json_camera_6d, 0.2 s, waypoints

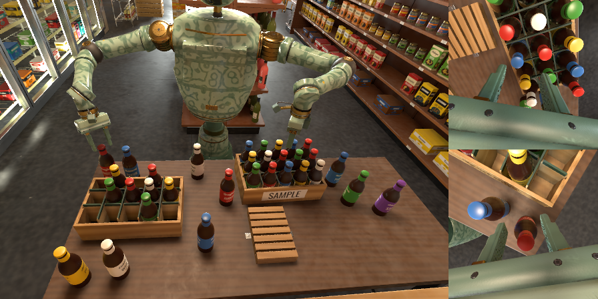R -491 -17 983, 13 89 44, -70 40 -59, 52. L 258 -35 947, -6 75 66, 39 -60 70, 52. Base. Camera 898, 6 -75 -66
{"right": {"position": [-0.491, -0.017, 0.983], "rotation": [0.701, 0.232, -0.674, -0.700, 0.401, -0.590], "gripper": 0.052}, "left": {"position": [0.258, -0.035, 0.947], "rotation": [-0.920, -0.300, 0.253, 0.387, -0.595, 0.704], "gripper": 0.052}, "base": [0.000, 0.000, 0.000]}

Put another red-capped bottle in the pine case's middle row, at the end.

{"right": {"position": [-0.509, -0.031, 1.000], "rotation": [0.581, 0.209, -0.787, -0.792, 0.367, -0.487], "gripper": 0.051}, "left": {"position": [0.257, -0.036, 0.946], "rotation": [-0.920, -0.299, 0.253, 0.387, -0.595, 0.704], "gripper": 0.052}, "base": [0.000, 0.000, 0.000]}
